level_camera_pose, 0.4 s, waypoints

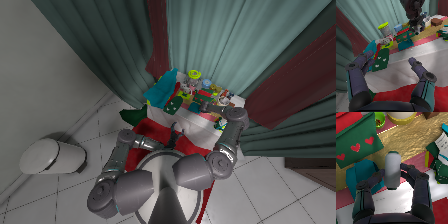R 304 749 423, 40 84 36, 66 0 -75, 22, tips 0 -15 96, 8 18 97, -8 17 97. L 71 656 245, 41 19 89, 76 47 -45, 57, tips 0 34 96, 8 -34 96, -8 -34 97. Camera 822, 0 88 47, 100 0 0
R576687356540584536566500425022t500500500i500500500m500500500 L518664311541519589576547455057t500500500i500500500m500500500

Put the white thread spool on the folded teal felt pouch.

R569688360518575564561542433007t500514494i500489497m500488496 L518664311541519589576547455056
